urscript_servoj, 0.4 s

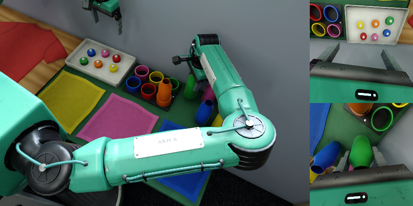R joints 108 52 -117 95 -79 76 -101, 617 -333 131, 0 2 -100, 63 77 2, 55. L joints 99 25 -85 96 99 -98 72, 574 61 254, 0 0 -100, 0 100 0, 110. Torso joints 591. Base. Camera 76 -476 841, 44 26 -86, 56 -83 4
servoj([1.8871, 0.9003, -2.0397, 1.6628, -1.3824, 1.3237, -1.7638]) # right
rq_move(127) # right
servoj([1.7247, 0.4417, -1.4786, 1.6744, 1.7256, -1.7123, 1.2506]) # left
rq_move(0) # left
set_torso([0.591])
set_base([0.000, 0.000, 0.0000])

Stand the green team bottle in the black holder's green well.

servoj([1.9283, 0.8235, -2.0187, 1.6778, -1.3374, 1.3559, -1.6818]) # right
rq_move(136) # right
servoj([1.7249, 0.4419, -1.4785, 1.6737, 1.7259, -1.7125, 1.2497]) # left
